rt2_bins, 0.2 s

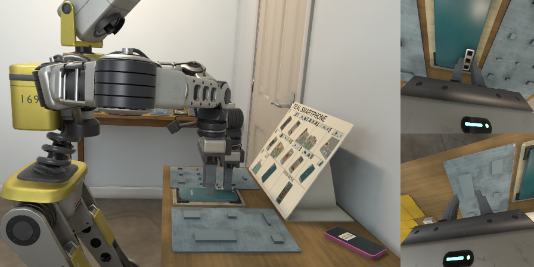R 375 -218 127, 0 0 -100, -6 100 0, 40. L 456 51 29, 1 0 -100, -4 100 0, 17. Base. Camera 308 -992 423, 5 97 -22, 100 -4 5

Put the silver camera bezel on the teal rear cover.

0 128 128 128 128 128 128 161 128 128 128 128 129 128 221 128 128 128
